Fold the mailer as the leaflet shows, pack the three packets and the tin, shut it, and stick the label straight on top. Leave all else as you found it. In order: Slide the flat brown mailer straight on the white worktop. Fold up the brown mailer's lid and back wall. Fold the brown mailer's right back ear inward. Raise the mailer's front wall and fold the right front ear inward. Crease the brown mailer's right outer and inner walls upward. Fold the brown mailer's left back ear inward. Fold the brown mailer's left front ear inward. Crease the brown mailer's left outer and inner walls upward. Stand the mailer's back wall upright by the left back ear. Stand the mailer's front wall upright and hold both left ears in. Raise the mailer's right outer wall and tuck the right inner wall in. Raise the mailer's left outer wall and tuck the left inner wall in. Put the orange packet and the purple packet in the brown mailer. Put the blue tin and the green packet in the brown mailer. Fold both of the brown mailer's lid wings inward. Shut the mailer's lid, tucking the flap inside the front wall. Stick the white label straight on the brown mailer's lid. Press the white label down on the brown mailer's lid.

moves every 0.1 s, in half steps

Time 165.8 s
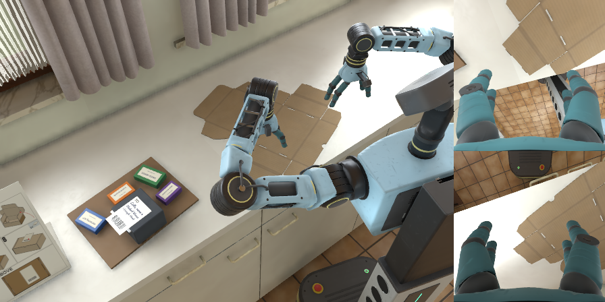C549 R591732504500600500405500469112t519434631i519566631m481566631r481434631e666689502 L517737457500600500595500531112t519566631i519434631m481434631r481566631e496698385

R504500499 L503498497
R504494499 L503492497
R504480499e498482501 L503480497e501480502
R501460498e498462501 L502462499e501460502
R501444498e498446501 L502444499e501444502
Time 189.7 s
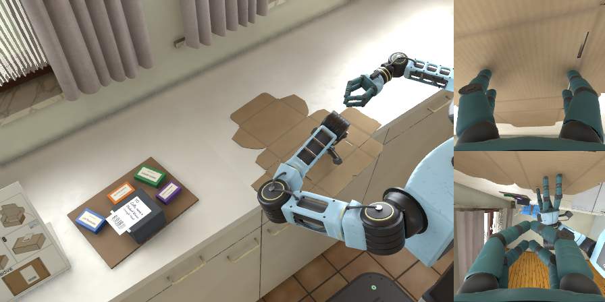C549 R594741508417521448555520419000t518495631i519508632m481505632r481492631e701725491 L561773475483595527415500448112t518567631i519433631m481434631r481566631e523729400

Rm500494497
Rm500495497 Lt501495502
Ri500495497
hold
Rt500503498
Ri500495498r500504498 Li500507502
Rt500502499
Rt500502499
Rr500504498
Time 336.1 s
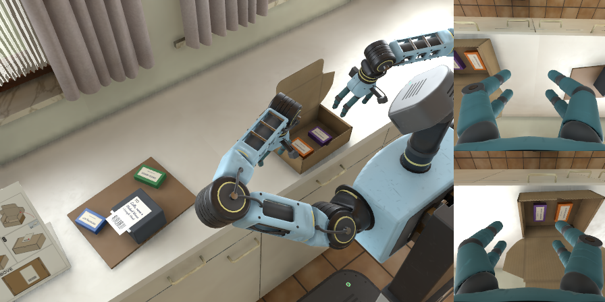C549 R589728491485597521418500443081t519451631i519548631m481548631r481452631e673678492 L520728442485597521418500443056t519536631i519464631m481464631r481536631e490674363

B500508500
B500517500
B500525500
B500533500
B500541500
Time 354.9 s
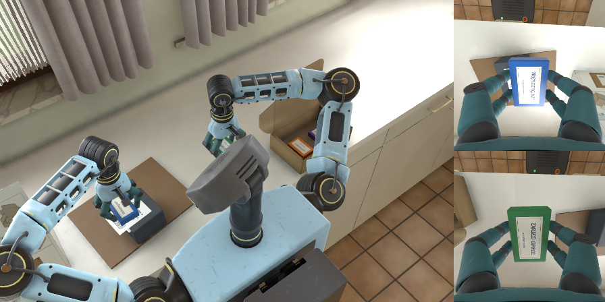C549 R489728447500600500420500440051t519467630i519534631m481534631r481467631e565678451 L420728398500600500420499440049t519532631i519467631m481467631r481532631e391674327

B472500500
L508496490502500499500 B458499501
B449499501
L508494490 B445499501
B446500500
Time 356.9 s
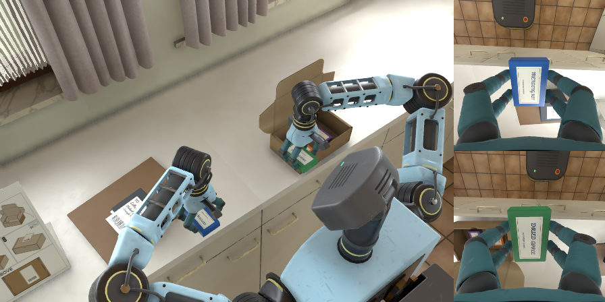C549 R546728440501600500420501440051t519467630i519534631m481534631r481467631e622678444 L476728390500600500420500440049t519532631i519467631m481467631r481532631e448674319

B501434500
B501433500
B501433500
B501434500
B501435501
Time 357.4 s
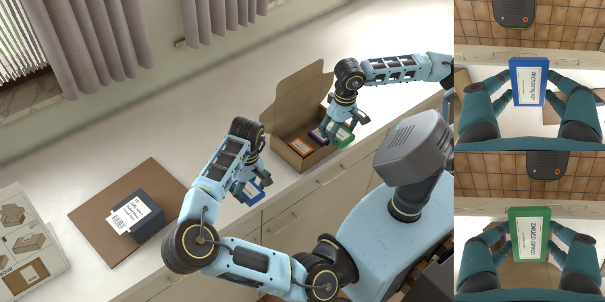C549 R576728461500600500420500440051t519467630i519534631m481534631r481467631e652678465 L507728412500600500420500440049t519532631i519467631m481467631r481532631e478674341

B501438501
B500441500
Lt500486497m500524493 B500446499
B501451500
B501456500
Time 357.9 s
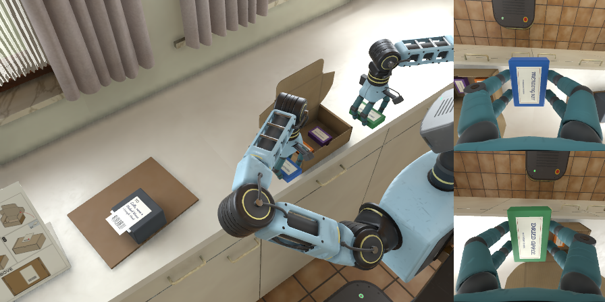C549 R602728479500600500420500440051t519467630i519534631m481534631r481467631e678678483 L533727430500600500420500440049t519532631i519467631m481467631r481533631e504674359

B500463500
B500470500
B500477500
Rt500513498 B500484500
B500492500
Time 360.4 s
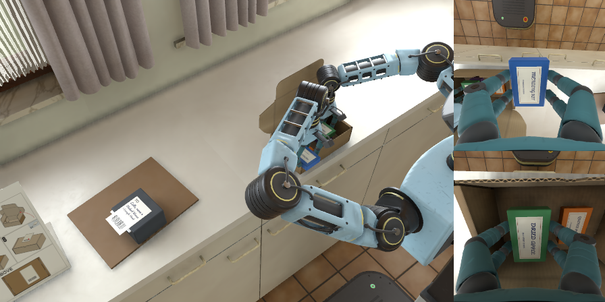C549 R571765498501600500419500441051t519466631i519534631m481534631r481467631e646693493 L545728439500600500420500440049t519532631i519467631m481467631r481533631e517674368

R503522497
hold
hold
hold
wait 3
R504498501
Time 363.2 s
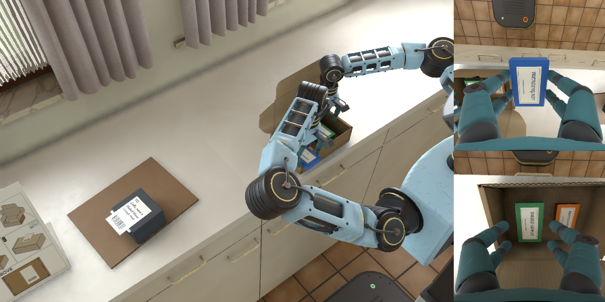C549 R571753498500600500419500441062t519461631i519539631m481539631r481461631e647688493 L545728439500600500420500440049t519532631i519467631m481467631r481533631e517674368

hold
hold
R524460490e520472499
R550424485e548454502
R583412493
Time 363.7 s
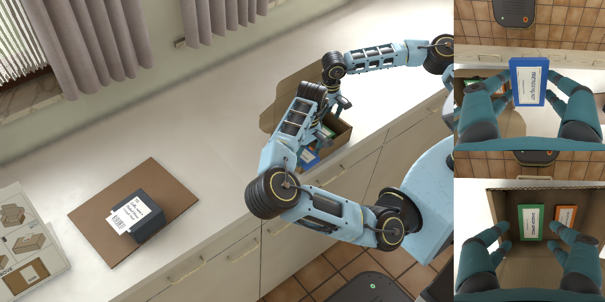C549 R574748497500600500419500441062t519461631i519539631m481539631r481461631e650685493 L545728439500600500420500440049t519532631i519467631m481467631r481533631e517674368

R609422507500502500500
R627438519
R635446525 L504502507
R635448527498502499500 L510514539
R628452525 L518530576
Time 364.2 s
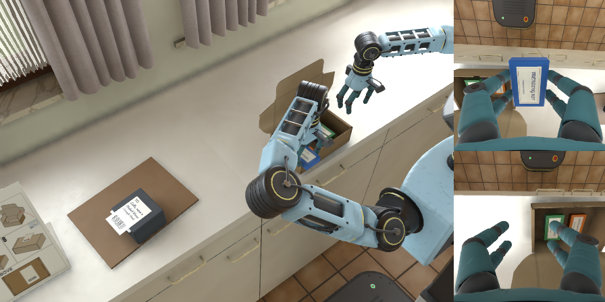C549 R597735500499600501419499442062t519461631i519539631m481539631r481461631e675679495 L545728440500600500420500440049t519532631i519467631m481467631r481533631e517674369

R593464517499502498500 L525542603
R554480509 L529546619
R523492502 L527550621502502501500
L525550622
L527550621
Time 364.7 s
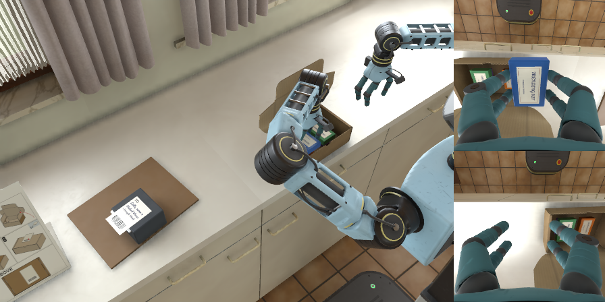C549 R609730503499600500418500442062t519461631i519539631m481539631r481461631e685680494 L550737463500600499420499440049t519532631i519467631m481467631r481533631e523674392

L526552617
L518568601
L506586579
L497606550
L494616526
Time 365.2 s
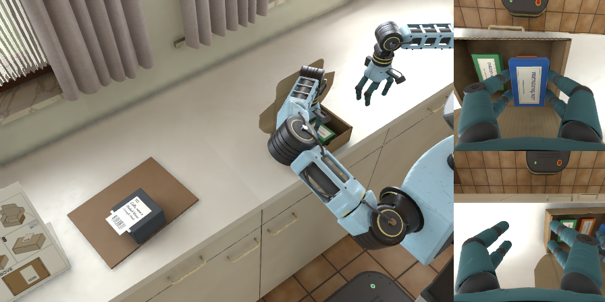C549 R609730503500600500418500442062t519461631i519539631m481539631r481461631e686680494 L553752483500600499420499440049t519532631i519467631m481467631r481533631e532683411

L496602507
L498578501
L499546498
hold
hold
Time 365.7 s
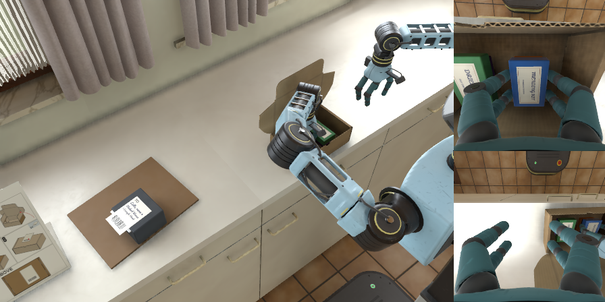C549 R609730502500600500418500442062t519461631i519539631m481539631r481461631e686680494 L553767484500600500420500441049t519532631i519467631m481467631r481533631e532690414

L501500496
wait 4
R499498496
hold
hold
hold
Lt500490499i500519496m500518496r500482496
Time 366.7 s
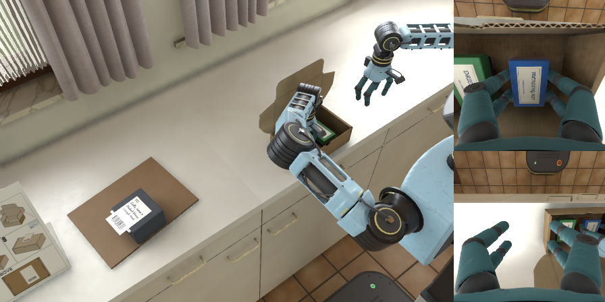C549 R609730502500600500418500442062t519461631i519539631m481539631r481461631e685680494 L553767484500600500420500440049t519532631i519467631m481467631r481533631e531690414

Lt500497500i500506499m500506499r500494499
Lt500501500i500499500m500499500r500501500
Lt500503500i500497500m500497500r500503500
Lt500504500i500496500m500496500r500504500
hold
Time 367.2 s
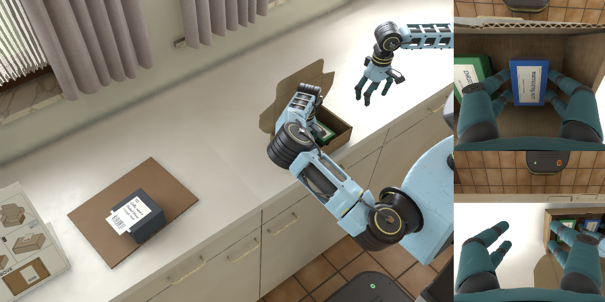C549 R609730502500600500418500442062t519461631i519539631m481539631r481461631e685680494 L553767484500600500420500440056t519536631i519463631m481464631r481536631e531690414

L499500498
Lt500501500
L499496498t500501500r500501500
L501480498
L501458498
L501428496
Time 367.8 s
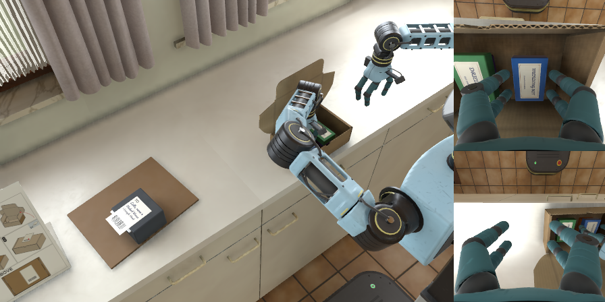C549 R609730502500600500418500442062t519461631i519539631m481539631r481461631e685680494 L553764484500600500420500440059t519538631i519462631m481463631r481538631e531689413

L501410496
L501426496
L501456498
hold
L499494498
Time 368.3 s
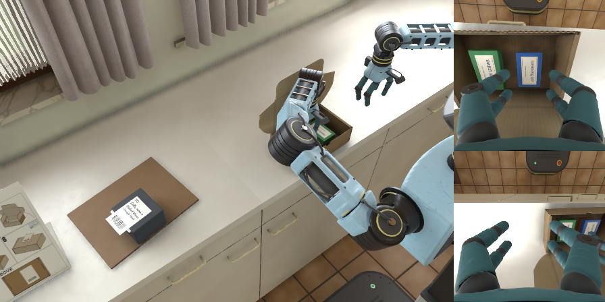C549 R609730502500600500418500442062t519461631i519539631m481539631r481461631e685680494 L553753484500600500420500440059t519538631i519462631m481463631r481538631e532684411

Le505496503
hold
hold
hold
hold
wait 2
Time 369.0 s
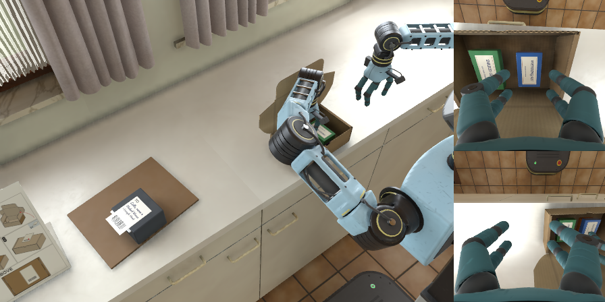C549 R609730502500600500418500442062t519461631i519539631m481539631r481461631e685680494 L553753484500600500420500441059t519538631i519462631m481463631r481538631e532683411

L499500496
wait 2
R486486518500466500500t500512500i500488500m500488500r500512500 L499460473t500488500i500512500m500512500r500488500
R473472540500434500500 L497426447
R463462555500408500500t500512500i500488500m500488500r500512500 L478414417500502500500t500492500i500508500m500508500r500492500
R459458558500398500500t500503499i500495499m500495499r500505499 L458424395t500496499i500507499m500507499r500493499
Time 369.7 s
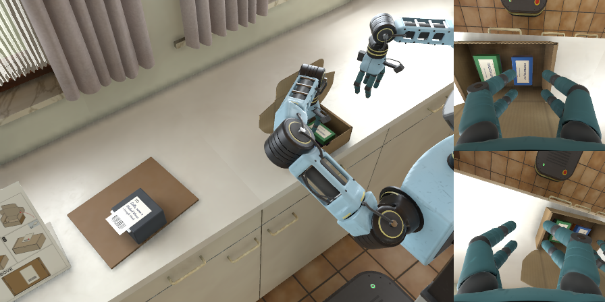C549 R605726509500600499443500418038t519473631i519528631m481528631r481472631e681680495 L551743476499600501419500441039t519527631i519472631m481472631r481528631e529678405

R457458559502394499500t500507498i500488497m500488497r500512497 L445436382t500498500i500503500m500503500r500497500
R454458562502392501500t500503499i500496499m500496499r500504499e432496499 L438444380498502499500t500494499i500509498m500508498r500491498
R446466562499392504500t500508499i500489498m500489498r500511498e420500496 L437446378t500501500i500501500m500500501r500499500
R433476561496394507500t500501501i500498501m500498501r500502501 L438448388498508499500t500495499i500509498m500509498r500491498
R420486560492394510500t500497502i500504502m500504502r500496502 L442450435498534501500t500501501i500497501m500498501r500503501
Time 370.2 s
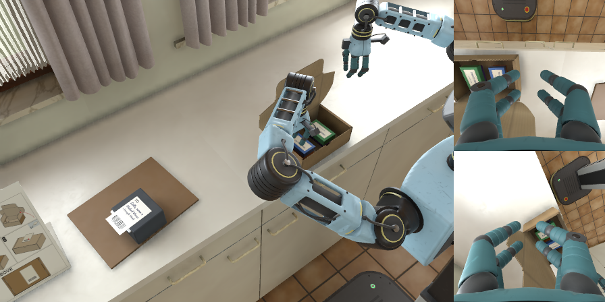C549 R594719522499600497515497401023t519479630i519519629m481519629r481481630e666680495 L538732453500600501417501444028t519523630i519479630m481479630r481521630e518675381

R411494556493398512500 L445454487496566501500t500501501i500497501
R413504547493420512500 L450454530496588501500
R424514534496446509500t500499500 L453456551496600501500e513500548
R450512515r500499500 L455456557498602501500e517498556
R474506503503486503500 L457456557500604500500m500499500
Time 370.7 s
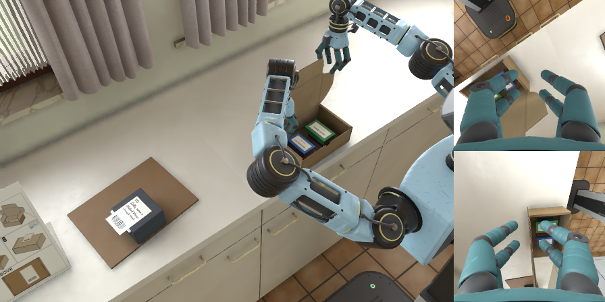C549 R579720530496599490556494418033t519475631i519524631m481525631r481475631e639685487 L527723460501600500400501502034t519525631i519475631m481476631r481525631e518676383

L461466566503604497500
L467476581507604494500
L469490595508604490500
L472498600508598490500
L481506594508578492500
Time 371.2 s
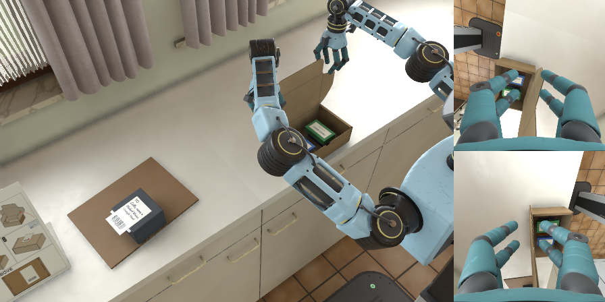C549 R578720530496600491558495418033t519475631i519525631m481525631r481475631e635686485 L520719477508600500426506567034t519525631i519475631m481475631r481525631e525679400

R505504495 L493514578507552494500
R506520492 L505532550
R506540490 L509548527
R503558489 L508560508
R501562487 L506562500
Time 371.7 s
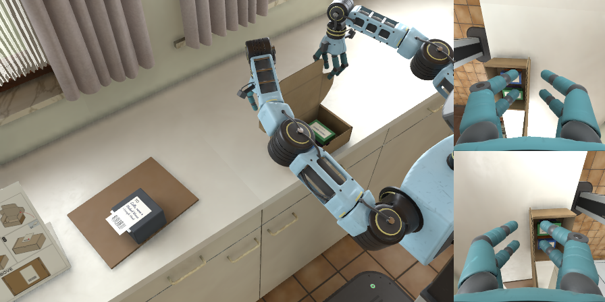C549 R578727529496600492558496418033t519475631i519525631m481525631r481475631e640687488 L521727486510600501439505579034t519525631i519475631m481475631r481525631e531685411

R501546489 L504546499
hold
R503510495
hold
L503500495
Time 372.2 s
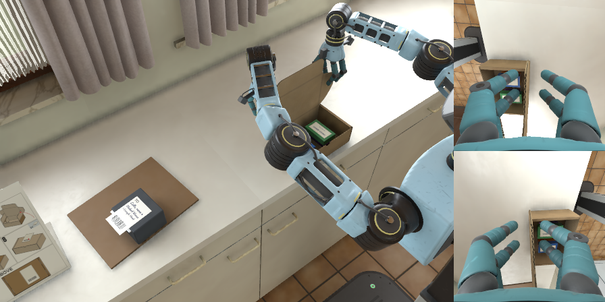C549 R578731529496600491558495418033t519475631i519525631m481525631r481475631e643689491 L521731486510600501439505579034t519525631i519475631m481475631r481525631e529687410

hold
hold
hold
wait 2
R505498497 L505498497
hold
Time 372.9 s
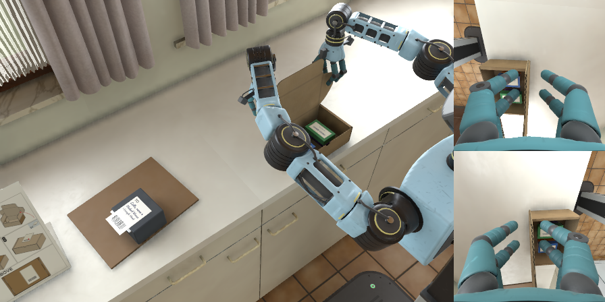C549 R578731529496600491558495418033t519475631i519525631m481525631r481475631e643689491 L521732486510600501438505579034t519525631i519475631m481475631r481525631e529687410

hold
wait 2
Rt500505500i500495500m500495500r500505500 Lt500495500i500505500m500505500r500495500
hold
Rt500505500i500494500m500495500r500505500 Lt500494500i500505500r500495500
Rt500505500i500494500m500495500r500505500 Lt500494500i500505500m500505500r500495500
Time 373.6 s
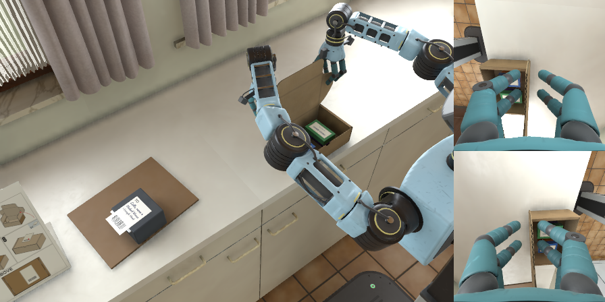C549 R578731529496600491558495418024t519480631i519520631m481521631r481479631e643689491 L521732486510600501438505579025t519520631i519479631m481479631r481521631e529687410

Rt500505500i500495500m500495500r500505500 Lt500495500i500505500m500505500r500495500
Rt500505500i500495500m500495500r500505500 Lt500494500i500505500r500495500
Rt500505500i500495500m500495500r500505500 Lt500494500i500505500m500505500r500495500
Rt500505500i500495500m500495500r500505500 Lt500494500i500505500m500505500r500495500
Rt500505500i500495500m500495500r500505500 Lt500494500i500505500r500495500
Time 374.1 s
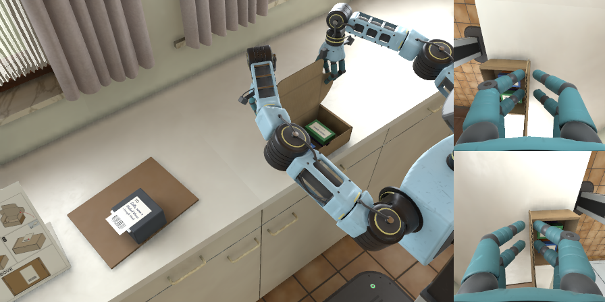C549 R578731529496600491558495418010t519487631i519513631m481514631r481486631e643689491 L521732486510600501438505579009t519511631i519486631m481486631r481514631e529687410

Rt500505500i500495500m500495500r500505500 Lt500494500i500505500m500505500r500495500
Rt500505500i500495500m500494500r500505500 Lt500494500i500505500m500505500r500495500
Rt500505500i500494500m500500499r500505500 Li500505500m500505500r500495500
R503500497t500501500r500505500 Lt500500499i500501500m500501500r500495500
Rt500508496i500489494m500488494r500510495 Lt500495498i500506498m500505498r500495498
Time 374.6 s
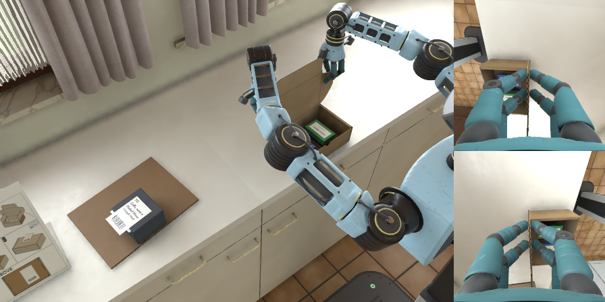C549 R578731529495600491558495418000t519492632i519508632m481511631r481493631e643689491 L521731486510600501439505579000t519507632i519490632m481490631r481507631e529687410

Rt500515491i500478486m500476488r500520488 Lt500487493i500518490m500517491r500485491
Rt500521488i500470479m500469482r500528481 Lt500480489i500528483m500527484r500475484
Rr500526482 Lt500479487i500531480m500530481r500473482e500518508
R506498492500516500500t500519489m500472483 L507498494500486500500i500530481m500529482r500474483
R511498485501542498500 L511498487501460502500t500480488m500528482
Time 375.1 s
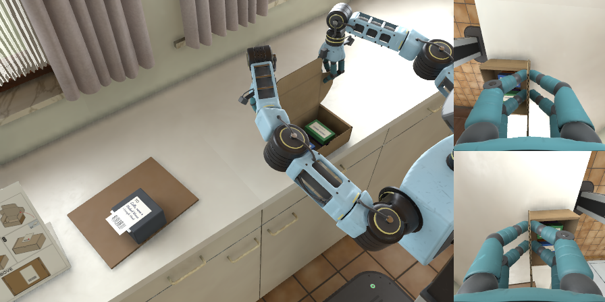C549 R578732529495600491556495417000t519494630i519507631m481508630r481495630e644689491 L521732486510600501437505578000t519504630i519492631m481492630r481505630e528688410

R513496478501566498500 L516496483499436502500
R511496472503578497500 L522496482499420502500
R511496470501584498500 L525496483499414502500
R507498469501586498500 L528498487497412503500
R502498468501586496500 L528498489497412503500
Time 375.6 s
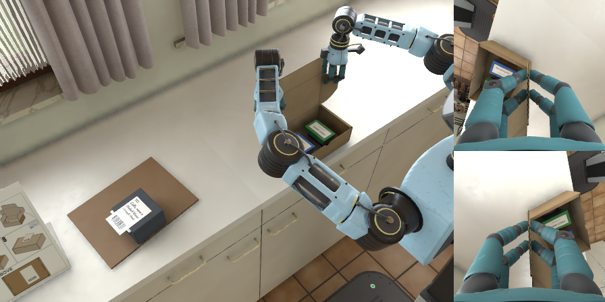C549 R580731525494600496508496400000t519494630i519506631m481508630r481495630e652687494 L525731483506600505407504537000t519505631i519492631m481492630r481505630e524687405

R498498469501586496500 L529498492497412503500
R494496470501588496500e498482492 L530496496499412502500
R492498471501588496500 L531496500499412502500
R489496472501588498500 L532496502499412502500
R487498472503586497500 L531498507499412502500
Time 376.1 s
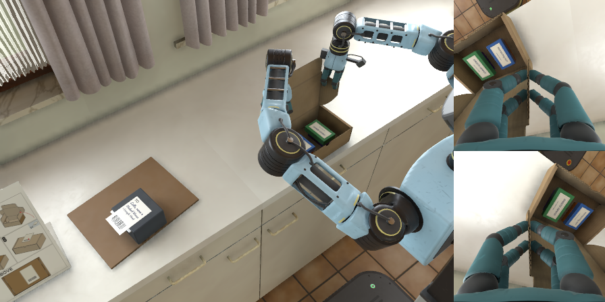C549 R579731519495600501449498414000t519494630i519506631m481507630r481494630e654683493 L530731483501600505403502476000t519505630i519492631m481492630r481505630e525684404

R483498475503586497500 L529498509499412502500
R480498478501586496500 L526498512497412503500
R488500476507570502500 L526500504506430507500
R507506469521540515500 L528506487521462515500
R523514463531510525500 L529514468531490525500
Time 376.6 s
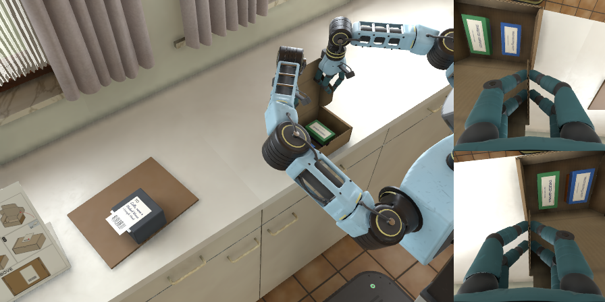C549 R576732515496600508413501451000t519494630i519506631m481507630r481494630e653680492 L535732484494600506428500430000t519505630i519492631m481492630r481505630e527681405

R535518458539490529500 L530518457539508529500
R537524459541484529500 L530524455539516531500
R535528460542484528500 L528528456540516533500
R530530463538488525500e566488499 L531532461535516530500e461536454
R525528469533490523500 L527530468529512525500e453600479
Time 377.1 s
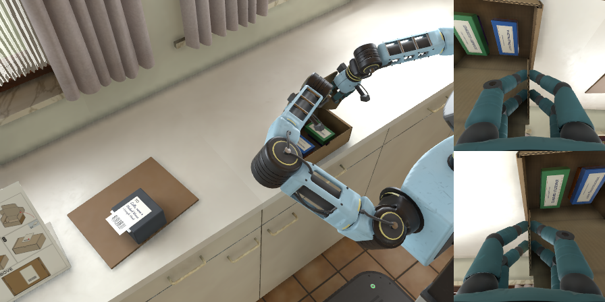C549 R582736508475590535417499445000t519494630i519506631m481507630r481494630e671677494 L540736477474591533423501436000t519505630i519492631m481492630r481505630e519679391

R518526473525492518500e533506502 L521524476526506520500e453646494
R511526470522492515500e527580532 L513522480523504519500e465654501
R514528474525494518500e527654549 L513526480526502522500e481656497
R519536477533496523500m500476485e529704546 L515534478532502527500t500481489i500530480m500526483e492654492
R521532486531498523500e525676526 L515530479529502525500e502628491
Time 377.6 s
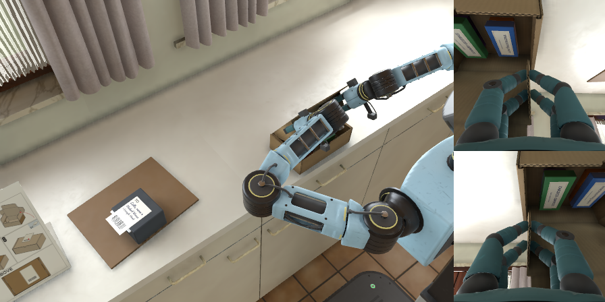C549 R585741503462578550420499440000t519494630i519506631m481504629r481492631e679694499 L543741472462578550420501439000t519505630i519492631m481494630r481507630e512708389

R514520492522500515500e515610509 L511520485
R508510498r500530481e509554502
L503504497503500503500
hold
hold
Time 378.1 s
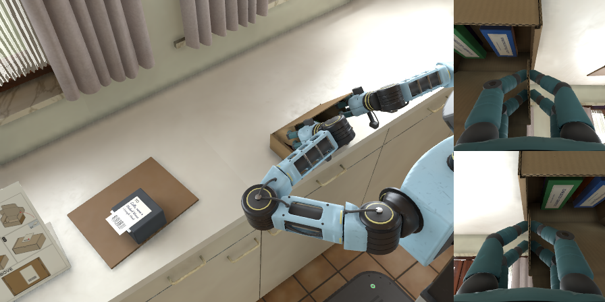C549 R586744502457570557420500439000t519494630i519506631m481506630r481493630e681708501 L544744471457570557420500440000t519505631i519492631m481494630r481507630e513718388

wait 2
Rt500518490i500472482r500527483
Rt500509496i500486493m500488494r500514494
Rt500499500i500501500m500501500r500499500
Rt500498500i500502500m500502500r500498500
Rt500496500i500504500m500504500r500496500
Rt500489500i500512500m500511500r500488500
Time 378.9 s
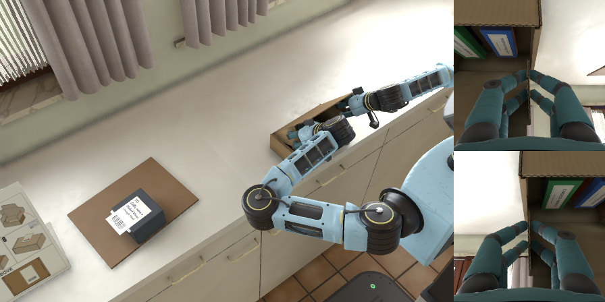C549 R587744503457570557420500440002t519491631i519509631m481509630r481491631e681708501 L544744471457570557420500440000t519505631i519492631m481494630r481507630e513718388

Rt500487500m500513500r500487500
Rt500490500m500509500r500492500
Rt500497500
hold
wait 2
Lr500472481
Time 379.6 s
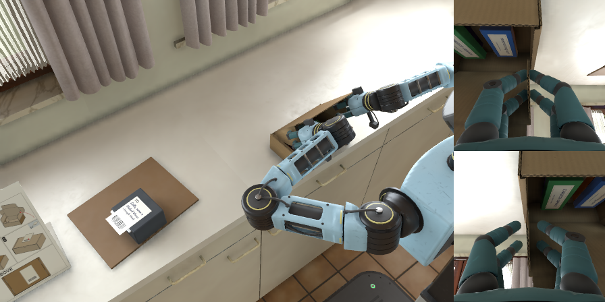C549 R586744503457570557420500440024t519480631i519520631m481520630r481480631e681709501 L544744471457570557420500440000t519505631i519492631m481494630r481506630e513718388

R508490492
R517474479
R530456463e505496497
R537440451e506502500
R551444464498500499500e517504495
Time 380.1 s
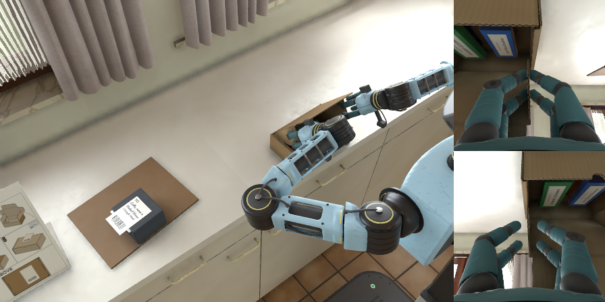C549 R591737497457570557420500440024t519480631i519520631m481520630r481480631e682708500 L544744471457570557420500440000t519505631i519492631m481494630r481506630e513718388

R563458494493500496500e549500491
R572472525490502492500e575496487
R577480542489502490500e590494481
R565486537492500492500e573494479
R541490522495500495500e548496486
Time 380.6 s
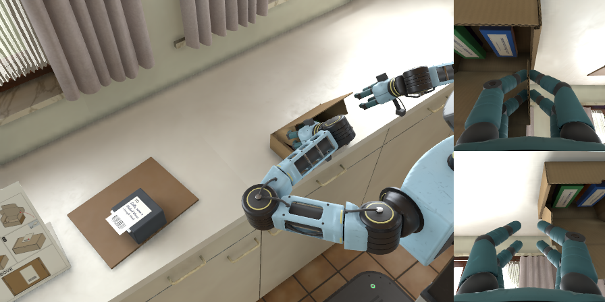C549 R604732501460575553420500440024t519480631i519520631m481520630r481480631e695707497 L544744471457570557420500440000t519505631i519492631m481493630r481506630e513718388

hold
hold
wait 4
R500500500 Li500531479r500473482
R498500501
hold
